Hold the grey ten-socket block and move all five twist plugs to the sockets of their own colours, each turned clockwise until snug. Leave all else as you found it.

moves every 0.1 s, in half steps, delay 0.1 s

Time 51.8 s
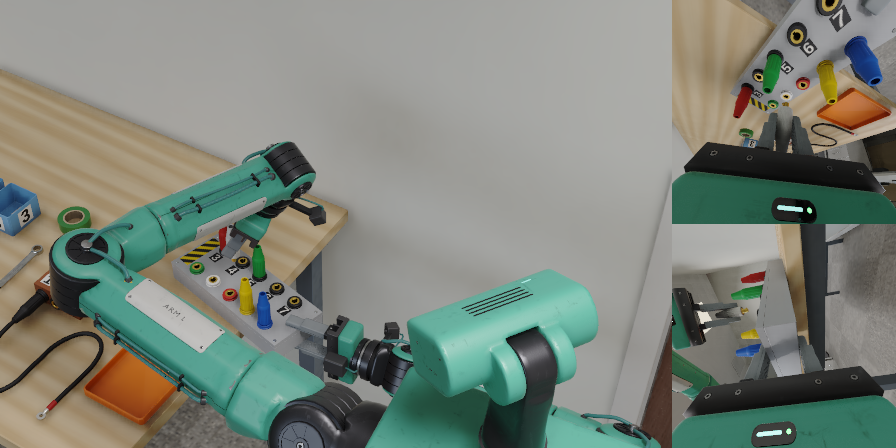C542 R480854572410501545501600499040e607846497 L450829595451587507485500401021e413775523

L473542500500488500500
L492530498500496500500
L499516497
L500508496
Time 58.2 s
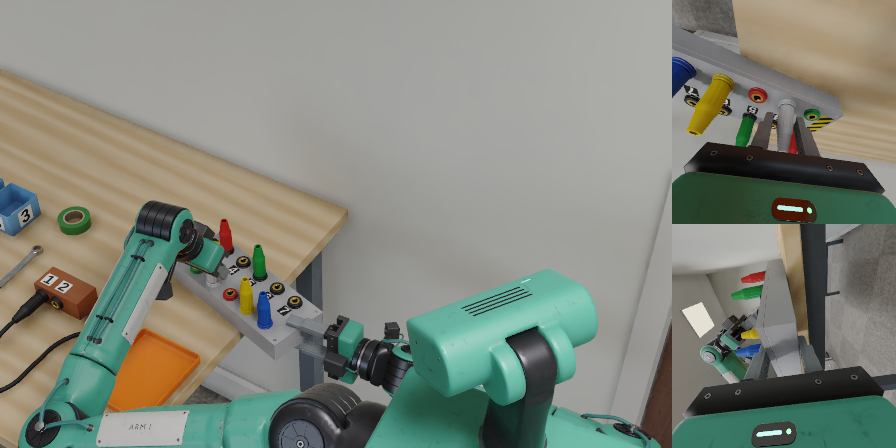C542 R480854572411501545501600499040e607846497 L447840597526586543414501552032e404823489

L502420510496500503500
L506414525491500505500e495428560
L512438553481500511500e500384587
L516472577474500516500e512348604
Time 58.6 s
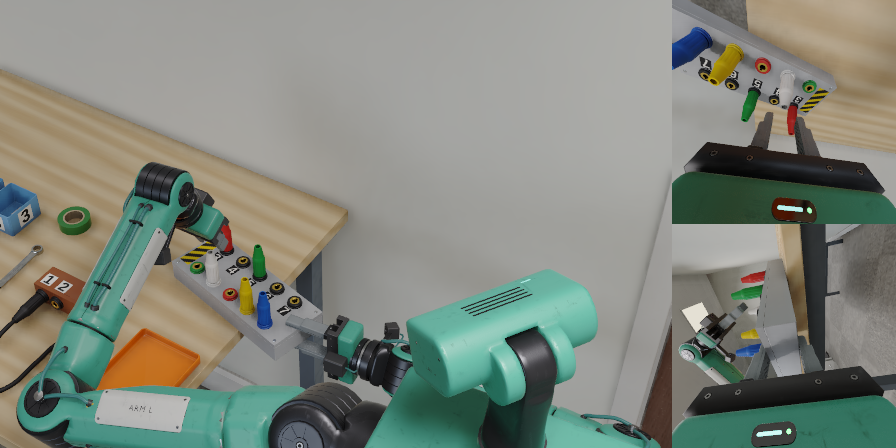C542 R480854572411501545501600499040e607846497 L448825603523590536414501552032e403808502

L514500576476500517500
L512516557480500513500
L506516529490500506500
L503512508496500503500
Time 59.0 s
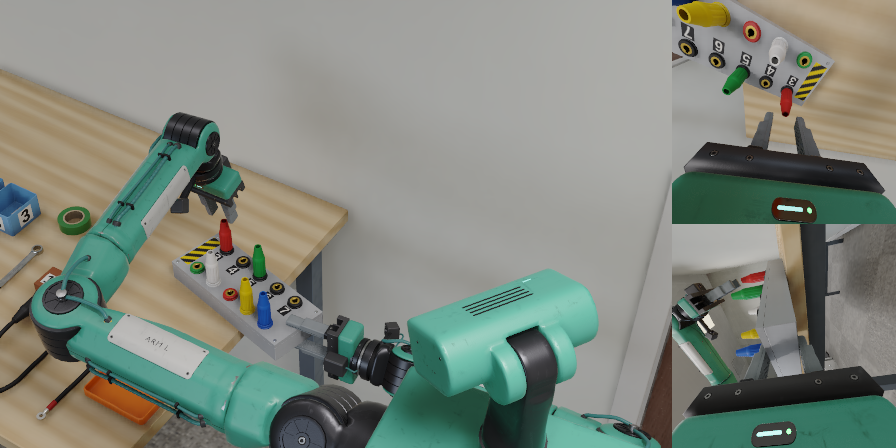C542 R480854572411501545501600499040e607846497 L451827616514597522414501552032e408785517

L499506497
hold
hold
L502498496
hold
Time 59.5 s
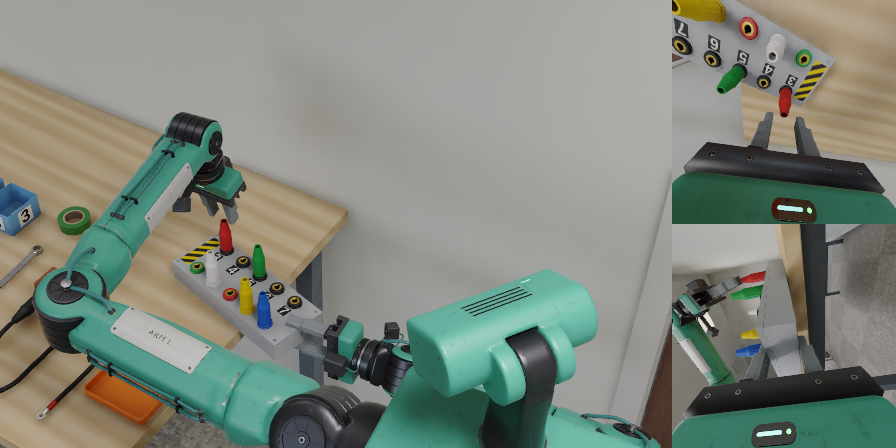C542 R480854572411501545501600499040e607846497 L450829616514597522414501552032e409785518

hold
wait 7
L502508496
L503524499
L503546499
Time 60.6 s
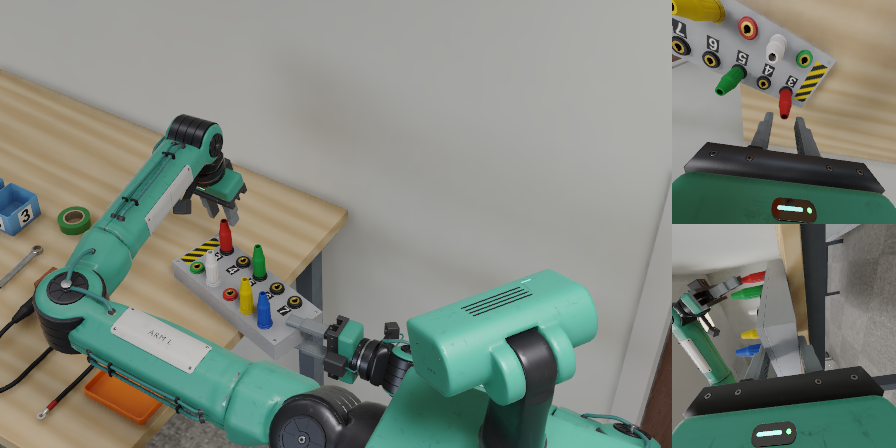C542 R480854572411501545501600499040e607846497 L451831616514597522414501552032e409785518

L501562498
L500558496
L500544496502500501500
L502524496
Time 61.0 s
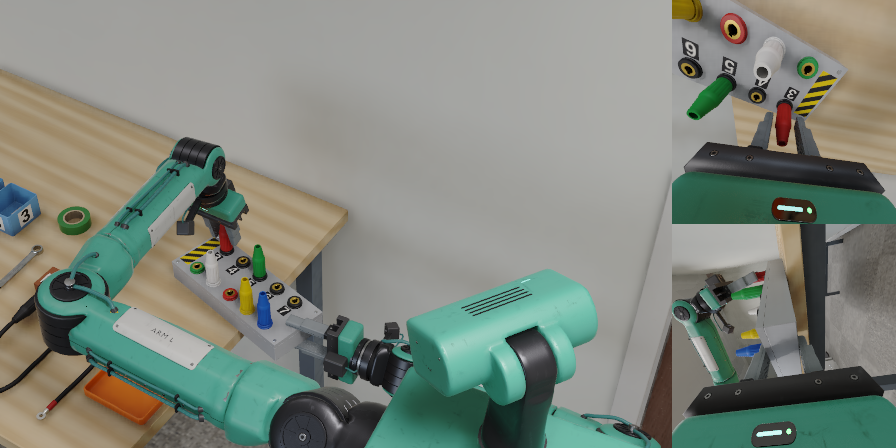C542 R480854572411501545501600499040e607846497 L451844617513597522414500552032e408786518

L502510496500500500468
L502502496
hold
hold
